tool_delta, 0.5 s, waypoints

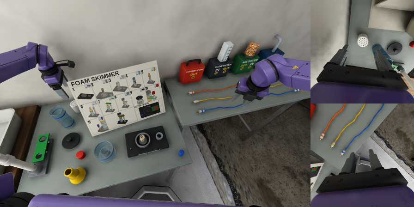R 376 486 381, 7 98 20, 91 2 -41, 40. L -457 526 474, 0 100 0, 28 0 -96, 79. Base. Head 3 53. Camera 690, 0 80 60, 100 0 0

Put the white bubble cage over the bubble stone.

R500500500 L496503622 B500500500
